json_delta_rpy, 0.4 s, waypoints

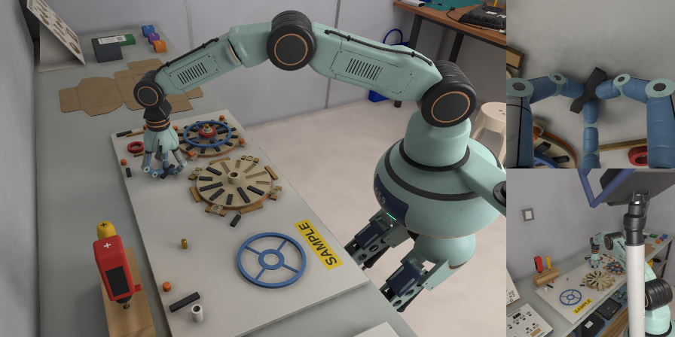R 596 -253 11, 1 1 -100, 77 -64 0, 16, tips 0 -17 132, 13 8 131, -13 8 131. Base. Camera 644 650 678, -25 -76 -60, -95 32 0

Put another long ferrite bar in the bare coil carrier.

{"arm": {"position": {"x": -0.5, "y": 0.2, "z": 4.7}, "rotation": {"roll": 0.0, "pitch": 0.0, "yaw": 1.3}, "grip": 0.08, "thumb": {"thumb_x": 0.0, "thumb_y": 1.8, "thumb_z": -1.0}, "index": {"index_x": -1.5, "index_y": -1.4, "index_z": -0.6}, "middle": {"middle_x": 1.4, "middle_y": -1.4, "middle_z": -1.0}}, "base": {"forward": -0.1, "left": 0.0, "turn_left": 0.0}}
